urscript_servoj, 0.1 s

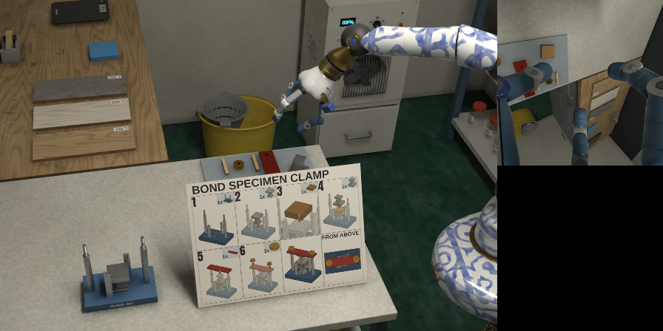R joints 24 11 -2 90 20 48 -14, 590 -179 349, 57 0 -82, 77 -34 54, 69, tips 0 -43 146, 37 21 147, -37 21 146. Torso joints 548. Base. Camera 774 1212 1362, -5 -77 -64, -100 5 2
servoj([0.4122, 0.1970, -0.0278, 1.5670, 0.3414, 0.8459, -0.2467])
rq_move(131)
set_thumb([0.000, -0.043, 0.146])
set_index([0.037, 0.021, 0.147])
set_middle([-0.037, 0.021, 0.146])
set_torso([0.548])
set_base([0.000, 0.000, 0.0000])

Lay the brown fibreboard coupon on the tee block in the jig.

servoj([0.4065, 0.2899, -0.0644, 1.4741, 0.3703, 0.8332, -0.0475])
rq_move(130)
set_middle([-0.037, 0.022, 0.147])
